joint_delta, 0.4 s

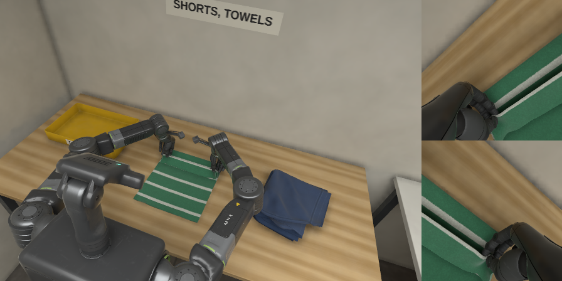R joints 95 16 -101 56 84 -67 42, 639 -107 37, -32 0 -95, 95 1 -32, 0, tips 15 49 121, 26 57 125, 4 59 126, -13 52 122, -27 53 109. L joints 85 20 -78 58 66 -77 39, 637 132 36, -33 0 -94, -94 0 33, 0, tips 15 -47 121, 20 -60 126, 4 -57 125, -12 -51 122, -28 -54 109. Torso joints 235. Base. Camera -166 -300 1010, 70 19 -69, 33 -94 8

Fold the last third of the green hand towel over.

R499495512482531459473500t506528483i493480491m500488494r500500500l500500500 L505492507481525461484500t506471482i500523490m501512495r500500500l500500500 B500500500
